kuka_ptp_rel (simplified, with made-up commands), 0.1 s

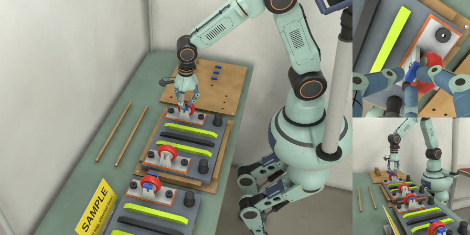R joints -4 12 111 -1 47 108, 420 31 124, 1 0 -100, -23 -97 0, 19, tips 0 -18 146, 14 8 147, -16 9 146. Torso joints 234. Base. Camera 384 1141 1074, 5 -73 -68, -100 -7 1

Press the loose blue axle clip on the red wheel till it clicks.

GRIP(11.6)
SET_thumb({thumb_x 0.0, thumb_y 1.0, thumb_z 0.5})
SET_index({index_x -1.6, index_y -0.4, index_z 0.1})
SET_middle({middle_x 0.9, middle_y -0.3, middle_z 0.5})
